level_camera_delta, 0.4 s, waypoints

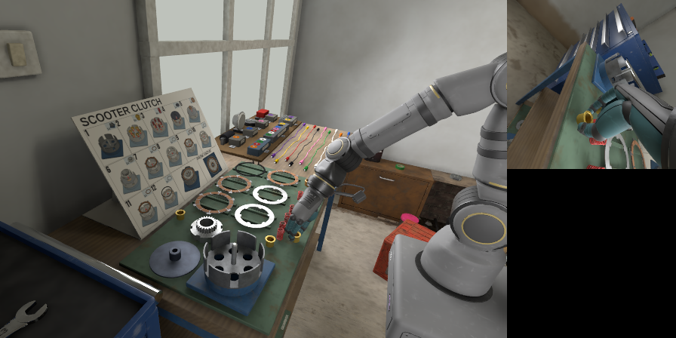R 132 429 520, -12 99 12, -72 0 -69, 7, tips 13 25 104, 14 52 105, 5 37 60. Base. Camera 1279, 3 45 89, 100 -7 0

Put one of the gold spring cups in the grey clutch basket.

R474450485500492501493t501509498i502490497m500500495 B500500500
